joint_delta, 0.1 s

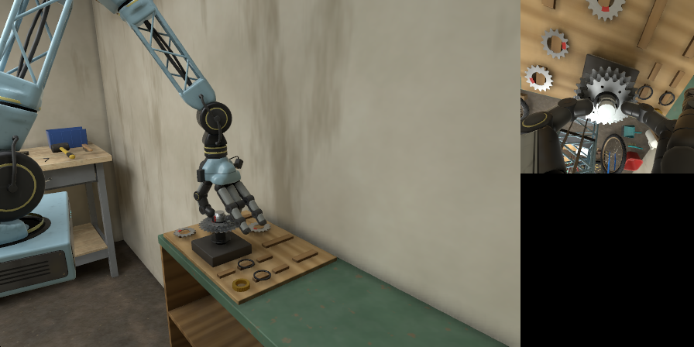R joints -29 21 -28 130 16 32 56, 533 28 114, 0 -2 -100, 39 -92 2, 43, tips 0 -34 158, 30 124 157, 0 32 160, -30 122 159. Torso joints 543. Camera 205 -837 505, 45 85 -28, 88 -47 -2

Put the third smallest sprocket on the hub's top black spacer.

R498486499504486507488501t500499500i500500500m500502500r500503497
